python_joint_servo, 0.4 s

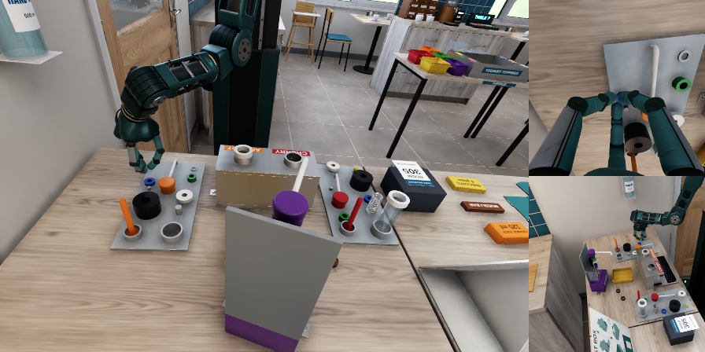R joints 41 9 79 -40 -89 -90, 299 -282 54, 0 0 -100, 64 76 0, 7, tips 0 -11 153, 10 6 153, -10 6 152. Torso joints 802. Base. Camera 899 -80 505, -77 15 -62, 12 99 10
arm.servo_j([0.709, 0.162, 1.385, -0.700, -1.550, -1.566])
arm.gripper.move(0.007)
arm.move_thumb(0.000, -0.011, 0.153)
arm.move_index(0.010, 0.006, 0.153)
arm.move_middle(-0.010, 0.006, 0.152)
torso.move(0.802)
base.move(0.000, 0.000, 0.000)

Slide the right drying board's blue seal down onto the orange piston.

arm.servo_j([0.704, 0.149, 1.402, -0.700, -1.508, -1.619])
arm.gripper.move(0.013)
arm.move_thumb(0.000, -0.017, 0.153)
arm.move_index(0.014, 0.008, 0.153)
arm.move_middle(-0.014, 0.008, 0.152)
